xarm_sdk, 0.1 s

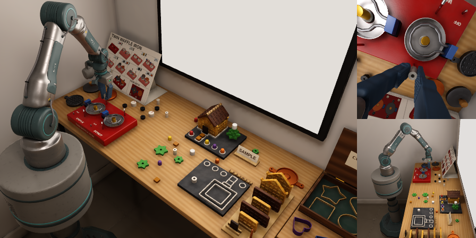R 479 294 97, 0 2 -100, -22 98 2, 15. Base. Camera -216 -1058 1139, 52 57 -63, 74 -67 0
arm.set_servo_cartesian([478.8, 294.4, 96.9, 178.7, 0.4, -167.6])
arm.set_gripper_position(145)
base.move(0.0, 0.0, 0.0)

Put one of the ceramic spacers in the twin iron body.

arm.set_servo_cartesian([477.8, 294.6, 95.4, 178.7, 0.5, -167.5])
arm.set_gripper_position(72)
